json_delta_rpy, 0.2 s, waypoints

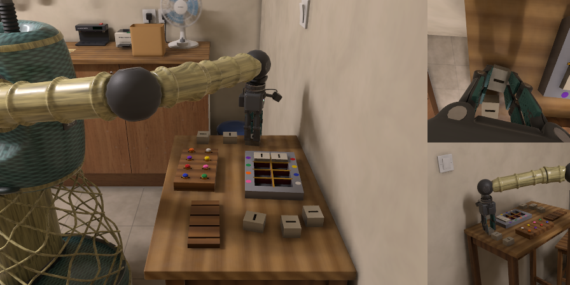R 731 247 39, 0 0 -100, 11 -99 0, 34. Camera 1008 -863 571, -32 84 -45, 94 35 0

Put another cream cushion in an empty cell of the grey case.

{"arm": {"position": {"x": -0.6, "y": -0.6, "z": -1.2}, "rotation": {"roll": 0.2, "pitch": -0.3, "yaw": 0.0}, "grip": 0.27}}
